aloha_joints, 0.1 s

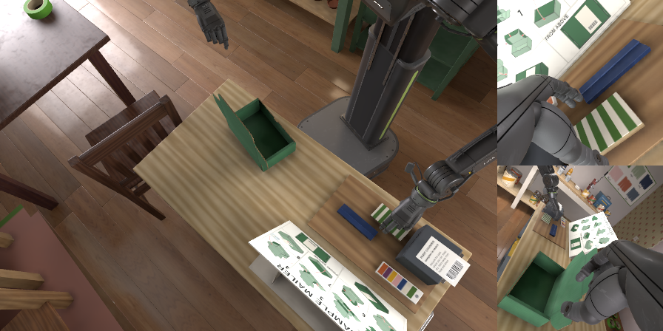R joints 61 62 -65 102 120 -61 -62, 467 -182 299, 1 24 -97, 5 97 24, 19, tips 13 18 104, 13 61 106, 5 36 62, -8 34 56, -18 33 50. L joints -46 50 15 103 33 -26 26, 309 479 46, 3 1 -100, -98 -20 -4, 74, tips 13 4 104, 20 -83 105, 5 -82 105, -9 -34 55, -18 -33 50. Torso joints 860. Base. Camera 703 516 1071, -11 -38 -92, -85 52 -11
[-0.807, 0.876, 0.255, 1.796, 0.576, -0.451, 0.459, 0.92, 0.013, 0.004, 0.104, 0.020, -0.083, 0.105, 0.005, -0.082, 0.105, -0.009, -0.034, 0.055, -0.018, -0.033, 0.050, 1.061, 1.088, -1.141, 1.780, 2.095, -1.069, -1.080, 0.23, 0.013, 0.018, 0.104, 0.013, 0.061, 0.106, 0.005, 0.036, 0.062, -0.008, 0.034, 0.056, -0.018, 0.033, 0.050, 0.860, 0.000, 0.000, 0.000]

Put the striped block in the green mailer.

[-0.800, 0.875, 0.250, 1.787, 0.575, -0.449, 0.456, 0.92, 0.013, 0.005, 0.104, 0.020, -0.083, 0.105, 0.005, -0.082, 0.105, -0.009, -0.034, 0.055, -0.017, -0.033, 0.050, 1.061, 1.088, -1.141, 1.779, 2.094, -1.069, -1.080, 0.23, 0.013, 0.018, 0.104, 0.013, 0.061, 0.105, 0.005, 0.036, 0.062, -0.008, 0.034, 0.056, -0.017, 0.033, 0.049, 0.860, 0.000, 0.000, 0.000]
